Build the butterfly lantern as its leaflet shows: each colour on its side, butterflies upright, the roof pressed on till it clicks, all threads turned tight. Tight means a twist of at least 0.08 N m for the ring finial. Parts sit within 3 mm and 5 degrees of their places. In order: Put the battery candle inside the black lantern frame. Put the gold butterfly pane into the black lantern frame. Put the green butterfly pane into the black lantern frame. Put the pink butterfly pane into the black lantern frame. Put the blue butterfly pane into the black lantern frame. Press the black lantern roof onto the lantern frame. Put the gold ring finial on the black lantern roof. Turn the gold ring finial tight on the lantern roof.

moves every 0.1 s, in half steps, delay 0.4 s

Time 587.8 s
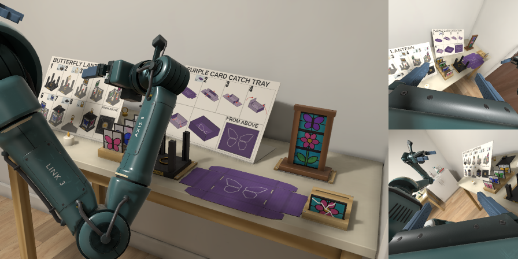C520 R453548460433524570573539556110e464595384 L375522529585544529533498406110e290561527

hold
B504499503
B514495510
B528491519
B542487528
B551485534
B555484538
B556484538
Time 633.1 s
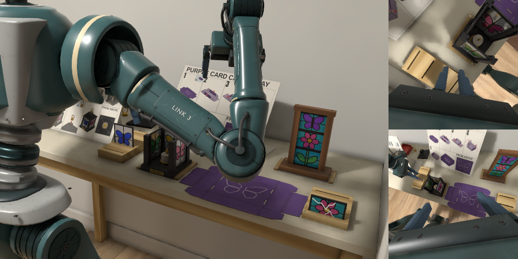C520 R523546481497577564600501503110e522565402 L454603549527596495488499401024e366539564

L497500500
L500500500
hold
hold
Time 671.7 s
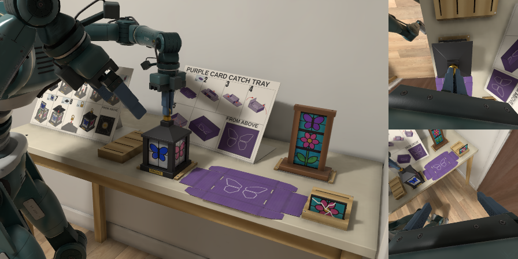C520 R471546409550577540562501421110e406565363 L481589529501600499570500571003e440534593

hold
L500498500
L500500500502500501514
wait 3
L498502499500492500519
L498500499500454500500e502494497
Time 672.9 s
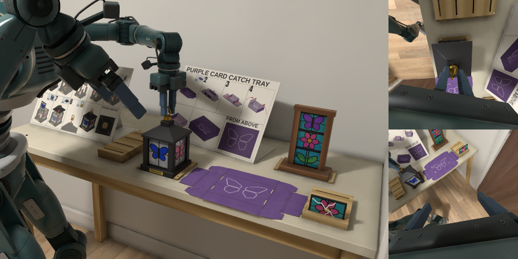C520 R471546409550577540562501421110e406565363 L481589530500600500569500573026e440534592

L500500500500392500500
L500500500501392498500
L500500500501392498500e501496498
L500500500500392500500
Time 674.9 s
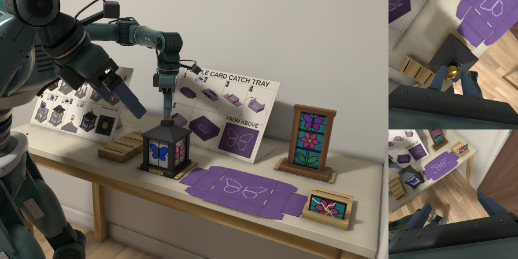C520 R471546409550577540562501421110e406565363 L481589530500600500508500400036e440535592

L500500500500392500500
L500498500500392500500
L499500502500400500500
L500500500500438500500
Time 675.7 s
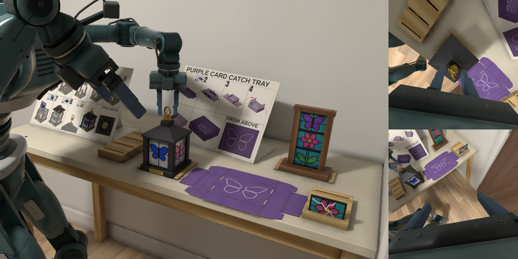C520 R471546409550577540562501421110e407565362 L481589530500600500599500511036e440536592

hold
hold
hold
hold
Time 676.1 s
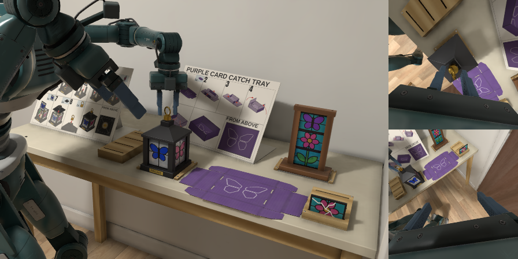C520 R471546409550577540562501421110e407565362 L481589530500600500598500521033e440536592

hold
hold
L500500500500508500500
L500500500500546500500
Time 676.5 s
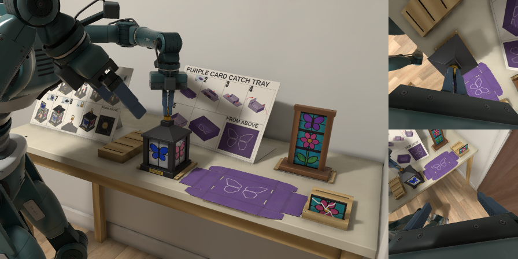C520 R471546409550577540562501421110e407565362 L481589530500600500598500521004e440536592

L500500500500586500500
L500500500499604502500
L500500500499608502500
L500500500500608500500e500490500
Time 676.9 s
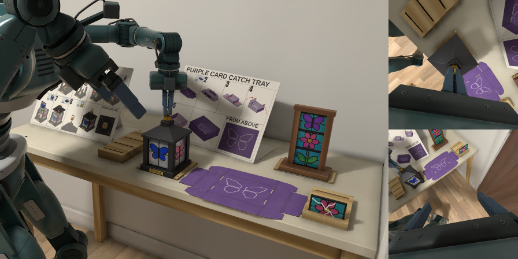C520 R471546409550577540562501421110e407565362 L481589530500600500599500515003e440536592

L501500498499608502500
L501500498499608502500
L500500500499608502500
L500502500499608502500
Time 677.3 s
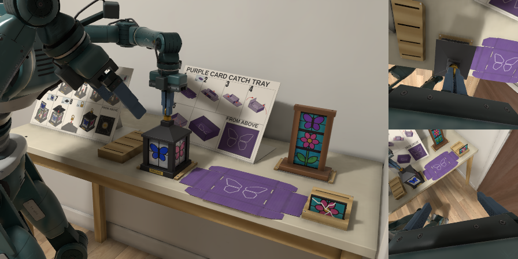C520 R471546409550577540562501421110e407565362 L481589530500600500581500441003e440536592

L500502500500608500500
L500502500502608501500
L501502498500608503500
L501502498500608503500
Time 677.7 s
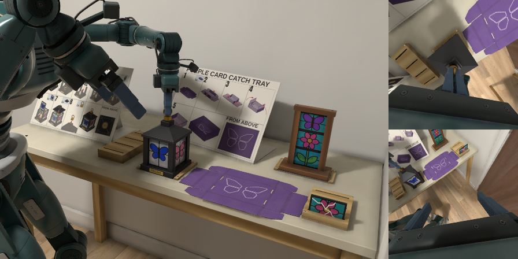C520 R471546409550577540562501421110e406565363 L481589530500600500513500401003e440535593

L498502499502608501500
L498502499500608500500e501492498
L500502500502608501500
L501502498502608501500
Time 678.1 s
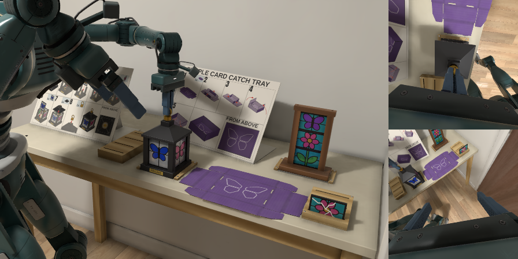C520 R471546409550577540562501421110e407565363 L481589530500600500437500423003e440535593

L500502500502608501500
L500502500502608501500
L498502499502608501500
L498502499502608501500
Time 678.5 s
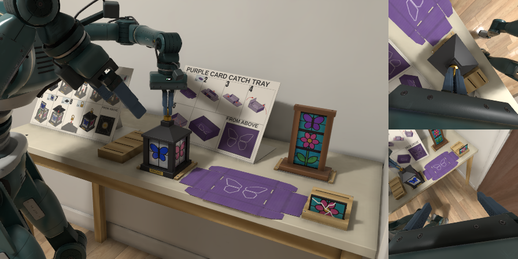C520 R471546409550577540562500421110e406565363 L481589530500600499400500493003e440534593

L498502499502610501500
L498502499500608500500
L498502499500608500500
L500502500502608501500
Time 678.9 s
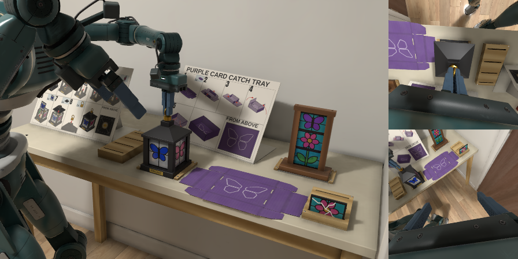C520 R471546409550577540562501421110e406565363 L481590530500600499426501567003e440534593

L499502502502608501500e501494498
L499502502500608500500
L499502502500602500500
L499502502500564500500
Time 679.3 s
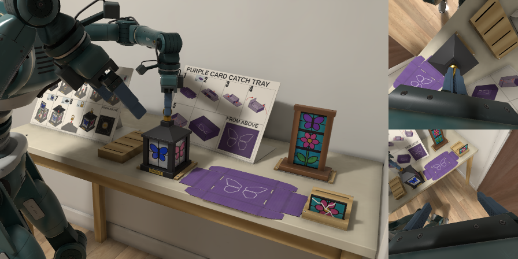C520 R471546409550577540562501421110e406565363 L481590529500600499499501600003e440534592

hold
hold
hold
L499502502500500500514
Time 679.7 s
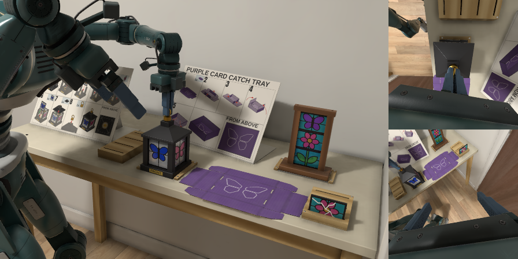C520 R471546409550577540562501421110e406565363 L481590529500600500568500574003e440534592

hold
hold
hold
L501498498500474500519
L500498500500432500500
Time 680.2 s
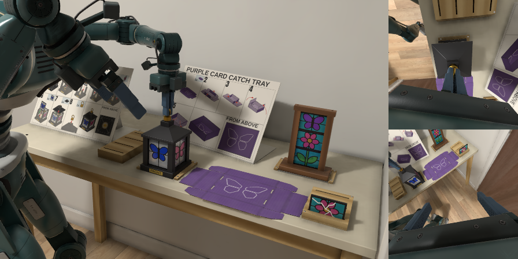C520 R471546409550577540562501421110e406565363 L481590529500600500571500571006e440534592

L500500500500402500500
L502500501501394498500
Re501500498 L502500501501392498500e501494498
L500500500500392500500
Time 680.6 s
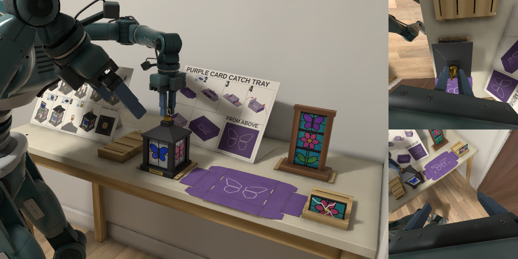C520 R471546409550577540562501421110e406565363 L481590530500600500565500576026e440534592

L498500499500392500500
L500500500500392500500
L500500500500392500500
L500500500500392500500
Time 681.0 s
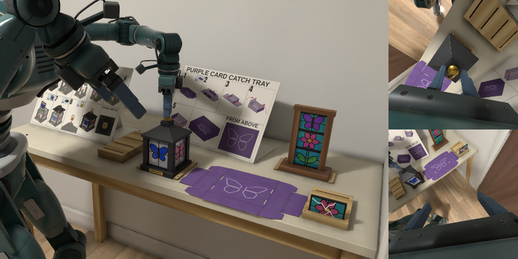C520 R471546409550577540562501421110e406565363 L481590530500600500494500600036e440534592

L500500500501392498500
L500500500501392498500
L501500498500392500500
L500500500498392499500e500496500
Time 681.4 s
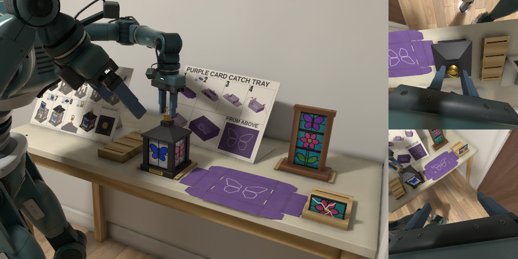C520 R471546409550577540562501421110e406565363 L481590530500600500423500564036e440534592

L500500500501392498500
L500500500501392498500
L500500500500392500500
L500500500500392500500
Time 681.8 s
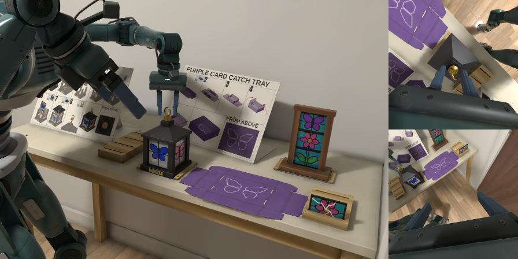C520 R471546409550577540562501421110e406565363 L481590530500600500401500488036e440535592

L500500500501392498500
L500500500501392498500
L500500500500392500500
L500500500500392500500e501498498
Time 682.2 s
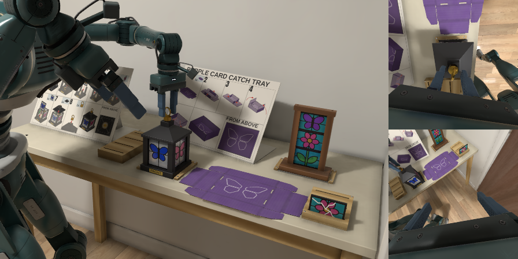C520 R471546409550577540562501421110e406565363 L481590530500600500441500420036e440535592

L500500500500392500500
L500500500501392498500
L500500500501392498500
L500500500500392500500
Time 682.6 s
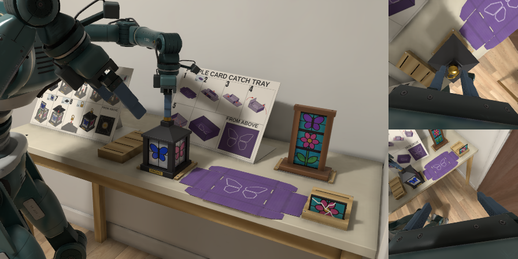C520 R471546409550577540562501421110e406565363 L481590530500600500518500402036e440536592

L500500500500392500500
L500500500500392500500
L500500500500416500500e501498498
L500500500500460500500
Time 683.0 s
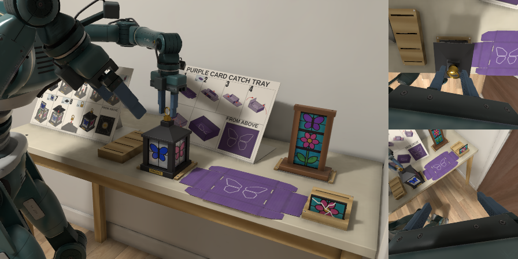C520 R471546409550577540562501421110e406565363 L481590530500600500584500445036e440536592

L500500500
hold
L500500500500500500463
hold
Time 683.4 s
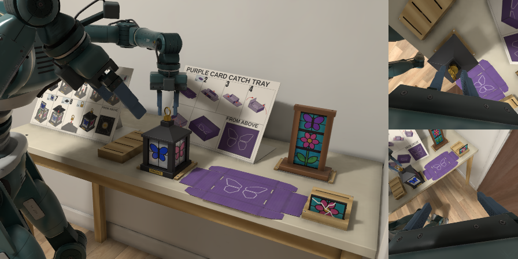C520 R471546409550577540562501421110e406565363 L481590530500600500599500517036e440536592

hold
hold
hold
hold
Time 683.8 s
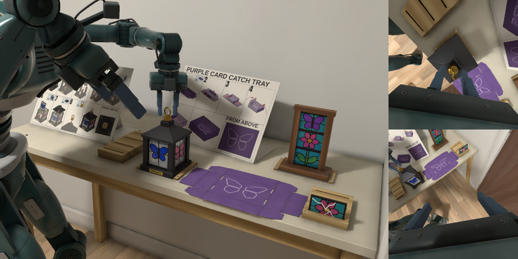C520 R471546409550577540562501421110e406565363 L481590530500600500598500521033e440536592

hold
hold
L500500500500524500500
L500500500500568500500
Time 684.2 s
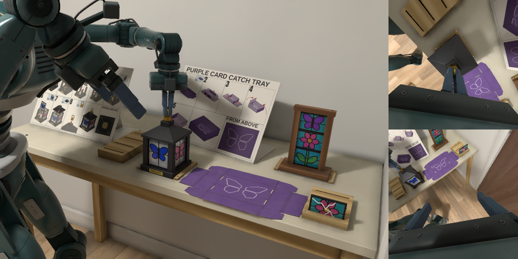C520 R471546409550577540562501421110e406565363 L481590530500600500598500521004e440536592

L500500500500598500500
L500500500500606500500
L500500500500608500500
L500500500500608500500
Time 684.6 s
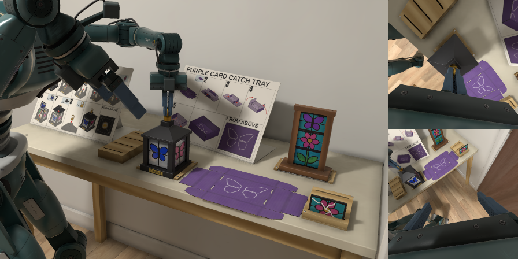C520 R471546409550577540562501421110e406565363 L481590530500600500600500507003e440536592

L500500500499608502500
L500500500500608503500
L500500500502608501500e502492497
L500500500499608502500
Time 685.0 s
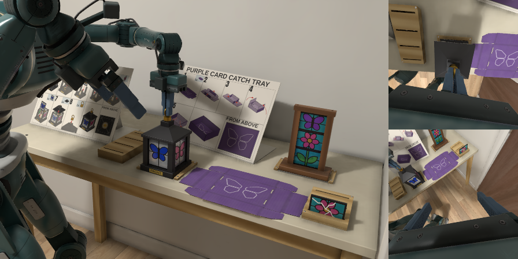C520 R471546409550577540562501421110e406565363 L481590530500600500575500433003e440536592

L500500500499608502500
L500500500502608501500
L500500500502608501500
L499500502500608503500
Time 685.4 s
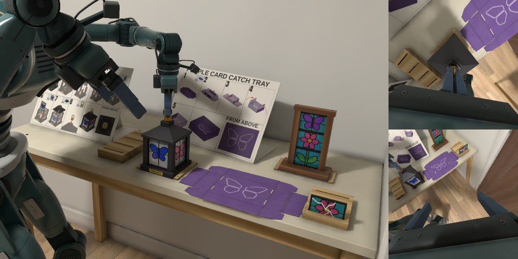C520 R471545409550577540562500421110e406565363 L481590530501600500503500400003e440535592

L499500502500608503500
L500500500502608501500
L500500500502608501500
L500500500502608501500
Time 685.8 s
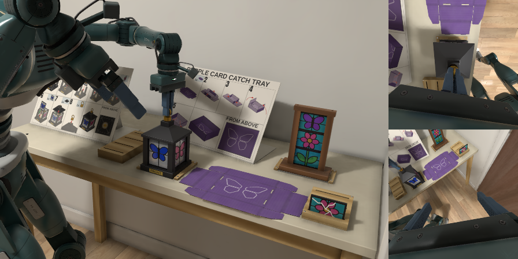C520 R471546409550577540562501421110e406565363 L481590529501600499429500429003e440535592

L500500500502608501500
L500502500502610501500
L500502500502610501500
L500502500500608500500
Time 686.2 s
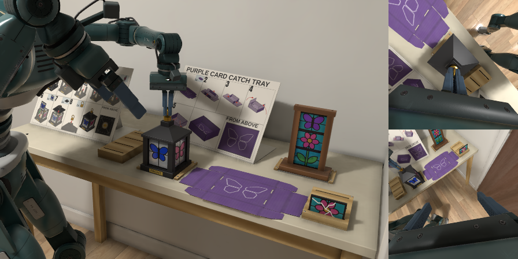C520 R471546409550577540562501421110e406565363 L481590529500600499400500503003e440535592

L500502500500608500500
L500502500500608500500e503488500
L500502500500608500500
L500502500502608501500
